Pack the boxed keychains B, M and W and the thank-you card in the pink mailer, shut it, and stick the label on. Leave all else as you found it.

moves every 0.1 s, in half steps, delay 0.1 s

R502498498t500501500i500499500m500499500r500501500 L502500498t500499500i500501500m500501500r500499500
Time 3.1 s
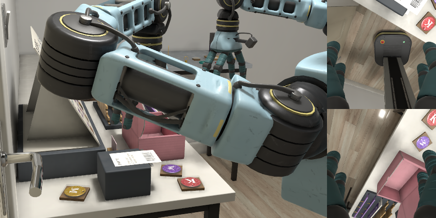C518 R542568535500600500429500430112t519434631i519566631m481566631r481434631e618525528 L491569461500600500571500570112t519566631i519434631m481434631r481566631e471526388

R494510492500480500500t500512500i500488500m500488500r500512500 L480514505500484500500t500488500i500512500m500512500r500488500
R481526483500450500500 L447538517500458500500
R469544474500422500500t500511500i500489500m500489500r500511500 L415562526500436500500t500489500i500511500m500511500r500489500
R460554468500404500500t500511499i500490499m500490499r500510499 L397578531500422500500t500489500i500511500m500511500r500489500
R458558466500398500500t500511500i500490500m500490500r500511500 L390586534500416502500t500489500i500511500m500511500r500489500
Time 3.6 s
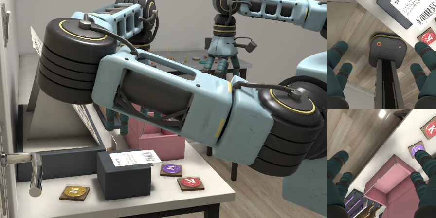C518 R538573532500600500455500411087t519449631i519552632m481552632r481448631e614527528 L481577464501600499550500586088t519551631i519447631m481447631r481553631e470529389

R460558464500396500500t500503500i500495500m500495500r500505500 L390588534500416502500t500497500i500505500m500505500r500494500
R462558464500394500500t500516499i500474498m500474498r500526498 L392588534502430504500t500485500i500525499m500525499r500475499
R460558464500394502500t500504500i500494500m500494500r500506500 L392590536502454504500t500499500i500501500m500501500r500499500
R460558466500394502500t500519498i500474496m500474496r500526496e458522498 L398592537t500484498i500522497m500522497r500478497
R458558466500394502500t500494500i500508500m500508500r500492500 L410594539t500504499i500493499m500493499r500507499
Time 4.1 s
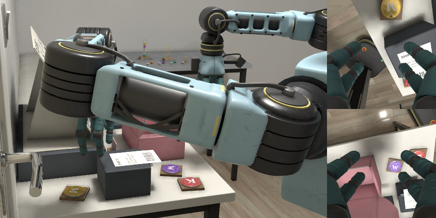C518 R530584525500600500524500403053t519464631i519534631m481534631r481467631e607532528 L460594471501600499511500599059t519539631i519463632m481463632r481536632e469536395

R460558466500394500500t500493500r500490500 L428590536
R460558466500394500500 L452582535
R460558466500394500500 L471562526r500506500
R460558466500394502500 L487538517
R460558466500396502500
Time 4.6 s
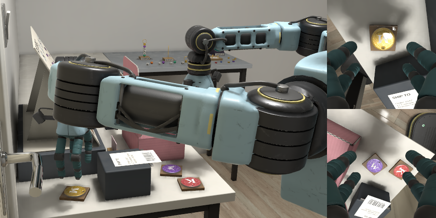C518 R521597518501600500585500448069t519457631i519542631m481542631r481457631e598537527 L450609478500600500510500599069t519543631i519457631m481457631r481543631e471544404

R460558466500398502500 L500506502
R460560468500414500500
R458560470500440500500
R467548476500466502500
R479530483
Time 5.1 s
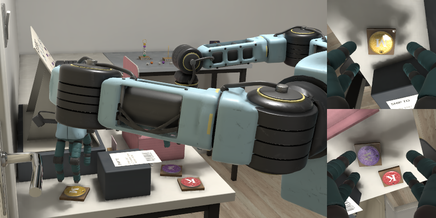C518 R514607513501600500600499490069t519457631i519542631m481542631r481457631e589543524 L450609478500600500510500599069t519543631i519457631m481457631r481543631e471544405

R491514490500494502500
R500504496
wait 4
L504498498
R504498500 L504496498
hold
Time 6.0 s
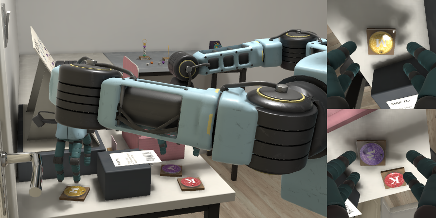C518 R513609512500600500600500493069t519457631i519542631m481542631r481457631e588544524 L450609478500600500510500599069t519543631i519457631m481457631r481543631e471544404

hold
hold
R500502498 L502504498
R488520499 L500532498
R476542499 L498564498
R472556499 L498580498
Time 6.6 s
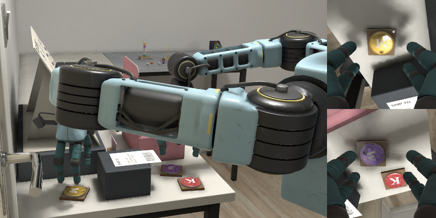C518 R511613512500600500600500493069t519457631i519542631m481542631r481457631e587545523 L450615478500600500510500599069t519543631i519457631m481457631r481543631e472546405

R474560501 L498576498t500493500i500506500m500506500r500494500
R486556501 L500552498500500500500t500498500i500503500m500503500r500498500
R494550498 L504528498t500495500i500508500m500508500r500492500
R500534498 Lt500495500i500505500m500505500r500495500
Li500505500m500505500r500495500
